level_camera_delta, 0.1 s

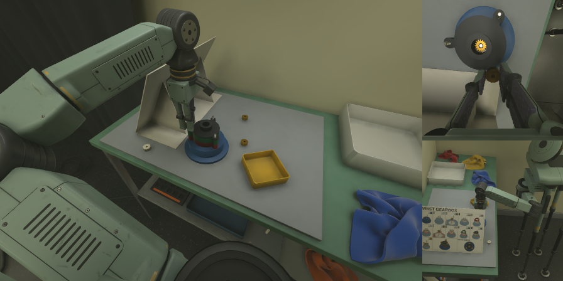R -69 327 410, 0 100 0, -36 0 -93, 25. Base. Head 18 45. Camera 458, 0 71 71, 100 0 0

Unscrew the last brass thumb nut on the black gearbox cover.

R500500499499440500496 B500500500 E500500
